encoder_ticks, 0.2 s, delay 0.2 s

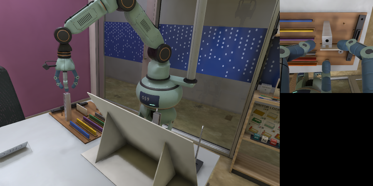R joints 28 34 87 4 52 100, 478 -265 201, -1 0 -100, -65 -76 1, 46, tips 0 -31 146, 26 15 147, -27 15 147. Torso joints 282. Base. Camera 994 461 491, -82 -47 -34, -52 85 7
2370,2438,3041,2092,2643,3184,46,0,-31,146,26,15,147,-27,15,147,282,0,0,2048

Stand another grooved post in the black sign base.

2370,2471,3055,2095,2595,3174,46,0,-31,147,26,16,147,-27,15,147,282,0,0,2048
